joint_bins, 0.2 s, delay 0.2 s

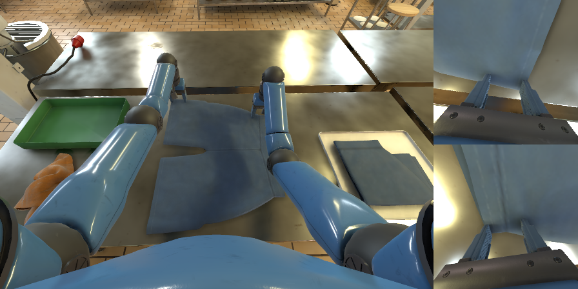R joints -1 41 73 0 -109 2, 671 -205 18, 9 0 -100, 1 100 0, 58. L joints -2 63 30 0 -83 2, 777 196 20, 17 0 -98, 0 100 0, 58. Torso joints 631. Base. Head 0 57. Camera 100 0 643, 54 0 -84, 0 -100 0

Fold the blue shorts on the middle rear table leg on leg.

128 128 126 128 129 128 157 128 129 124 128 131 128 157 128 128 128 128 128 128
